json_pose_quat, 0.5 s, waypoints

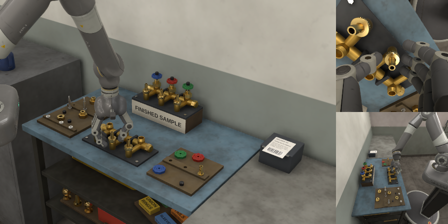R 470 103 60, 0 0 -100, -100 9 0, 37, tips 0 -31 176, 30 29 178, 0 29 178, -30 28 178. Base. Camera 324 -1283 917, 22 85 -48, 97 -24 2
{"arm": {"position": [0.470, 0.103, 0.060], "rotation": [0.000, 0.675, -0.738, 0.002], "gripper": 0.037, "thumb": [0.000, -0.031, 0.176], "index": [0.030, 0.029, 0.178], "middle": [0.000, 0.029, 0.178], "ring": [-0.030, 0.028, 0.178]}, "base": [0.000, 0.000, 0.000]}

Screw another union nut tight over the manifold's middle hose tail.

{"arm": {"rotation": [0.000, 0.656, -0.755, 0.002], "gripper": 0.010, "thumb": [0.000, -0.016, 0.176], "index": [0.030, 0.014, 0.178], "middle": [0.000, 0.017, 0.178], "ring": [-0.030, 0.013, 0.178]}}
